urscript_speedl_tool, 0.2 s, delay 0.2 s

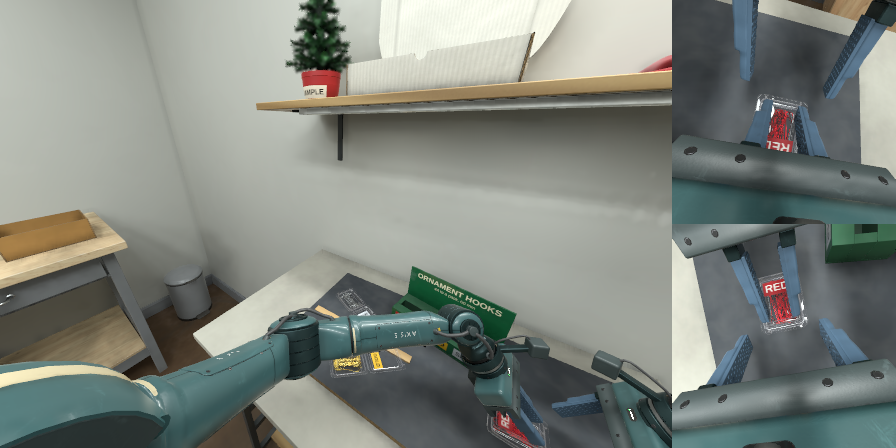R 380 468 192, -40 87 30, 59 -1 81, 82. L 347 485 215, 57 70 -42, -59 0 -81, 28. Base. Camera 548, 0 41 91, 100 0 0

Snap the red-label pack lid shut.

speedl(in_tool([0.001, 0.001, -0.020, 0.00, 0.00, 0.00]), a=5) # right
rq_move(64) # right
speedl(in_tool([-0.013, -0.002, 0.017, 0.00, 0.00, 0.00]), a=5) # left
rq_move(189) # left
set_base([0.000, 0.000, 0.00])
